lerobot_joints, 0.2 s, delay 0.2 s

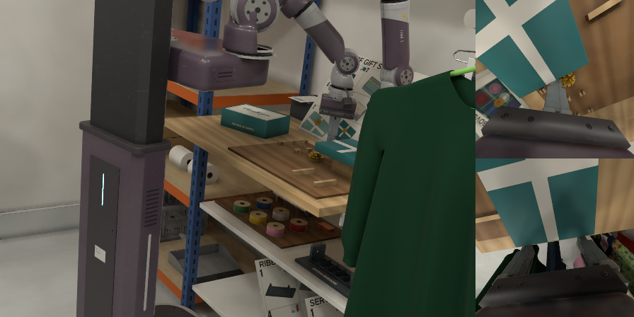R joints 39 48 21 98 -21 11 84, 348 -438 77, -1 -7 -100, 98 -22 0, 85. L joints -51 79 1 51 -2 51 91, 398 -224 73, -1 6 -100, -61 79 6, 0. Torso joints 808. Base. Camera -1110 -1280 568, 70 65 -30, 70 -71 10
{"right_j1.pos": 38.5, "right_j2.pos": 48.5, "right_j3.pos": 21.2, "right_j4.pos": 98.2, "right_j5.pos": -21.0, "right_j6.pos": 10.7, "right_j7.pos": 84.5, "right_grip.pos": 91, "left_j1.pos": -51.4, "left_j2.pos": 79.1, "left_j3.pos": 1.5, "left_j4.pos": 51.4, "left_j5.pos": -2.2, "left_j6.pos": 51.0, "left_j7.pos": 90.8, "left_grip.pos": 0, "t1.pos": 808.2, "forward.pos": 0.0, "left.pos": 0.0, "turn_left.pos": 0.0}

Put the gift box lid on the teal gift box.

{"right_j1.pos": 27.1, "right_j2.pos": 42.7, "right_j3.pos": 23.8, "right_j4.pos": 102.2, "right_j5.pos": -20.0, "right_j6.pos": 10.7, "right_j7.pos": 92.7, "right_grip.pos": 90, "left_j1.pos": -45.2, "left_j2.pos": 66.0, "left_j3.pos": 7.9, "left_j4.pos": 66.9, "left_j5.pos": -1.7, "left_j6.pos": 41.7, "left_j7.pos": 86.7, "left_grip.pos": 0, "t1.pos": 808.2, "forward.pos": 0.0, "left.pos": -0.1, "turn_left.pos": 0.0}
